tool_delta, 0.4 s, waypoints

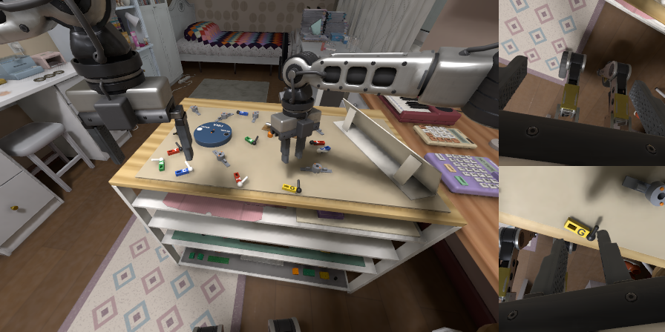R 115 327 375, 6 99 -12, 90 0 43, 33. L -167 209 244, 0 100 0, 100 0 8, 110. Base. Head -4 44. Camera 438, 0 70 72, 100 0 0

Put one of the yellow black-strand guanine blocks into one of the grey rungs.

R480492532495512432500 L500500500
